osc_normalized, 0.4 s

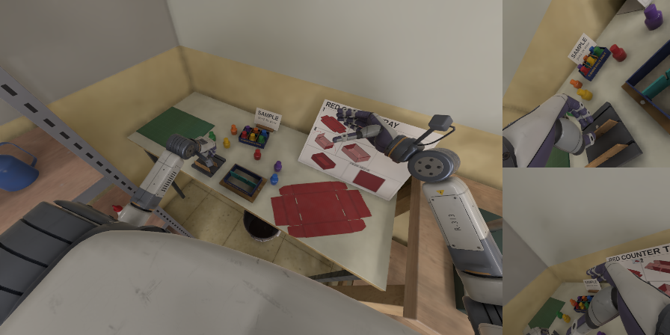R 572 -81 346, 3 96 -29, 100 -1 8, 96, tips 15 -12 123, 21 106 124, 4 106 125, -13 107 122, -28 104 102. L 513 385 72, 11 21 -97, -98 20 -6, 15, tips 15 -32 124, 24 -62 125, 6 -62 125, -10 -40 66, -21 -39 59. Base. Camera 118 26 674, 54 20 -81, 35 -94 0

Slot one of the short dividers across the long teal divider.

[0.000, 0.000, 0.000, 0.000, 0.000, 0.000, -1.00, 0.000, 0.000, 0.000, 0.000, 0.000, 0.000, 0.000, 0.000, 0.000, 0.000, 0.000, 0.000, 0.000, 0.000, 0.000, 0.003, 0.017, -0.095, 0.000, 0.000, 0.000, 0.69, 0.000, 0.000, 0.000, 0.000, 0.000, 0.000, 0.000, 0.000, 0.000, 0.000, 0.000, 0.000, 0.000, 0.000, 0.000, 0.000, 0.000, 0.000]
